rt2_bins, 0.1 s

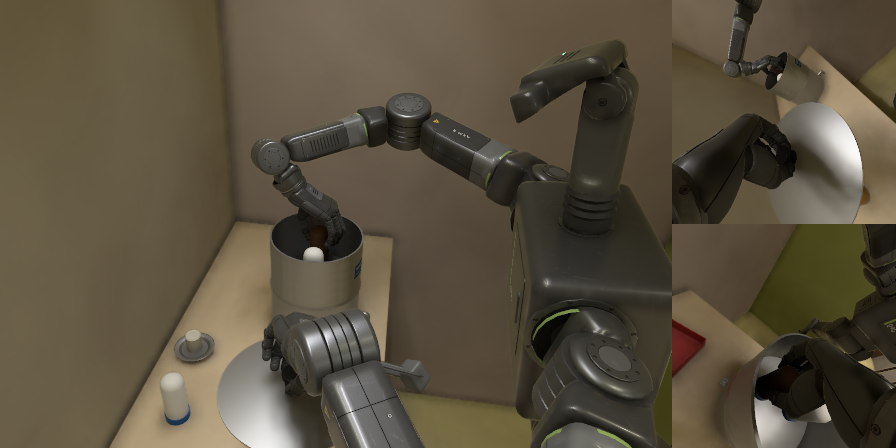R 477 -273 211, 1 1 -100, -99 -16 -1, 34, tips 18 23 124, 22 72 125, 3 72 126, -12 66 121, -27 68 110. L 393 204 307, 34 -1 -94, -20 98 -8, 18, tips 14 -32 124, 21 -64 125, 4 -66 125, -12 -60 122, -28 -63 110. Base. Camera 255 658 854, 17 -83 -54, -97 -22 4

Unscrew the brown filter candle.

0 129 128 130 127 127 143 205 128 128 128 128 128 128 128 128 128 128 128 128 128 128 128 128 128 128 128 128 128 246 128 128 128 128 128 128 128 128 128 128 128 128 128 128 128 128 128 128
